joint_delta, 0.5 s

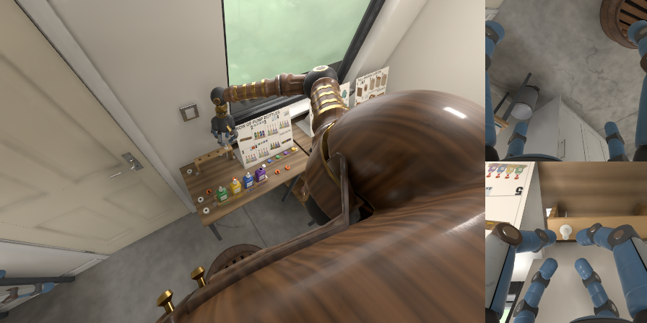R joints 53 85 -108 94 84 -72 4, 698 -332 1015, -1 0 -100, 78 63 -1, 44, tips 0 -32 179, 32 0 179, 0 32 179, -32 0 179. L joints -74 -66 102 137 81 -115 117, 366 515 1194, 0 0 -100, 0 -100 0, 195, tips 0 110 179, 110 0 179, 0 -110 179, -110 0 179. Torso joints 503. Base. Head -35 55. Camera 96 -40 1737, 47 -33 -82, -57 -82 0

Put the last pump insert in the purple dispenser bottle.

R500491491500483511506501t500499500i500500500m500501500r500500500 L500500499500500500500500 B500500500
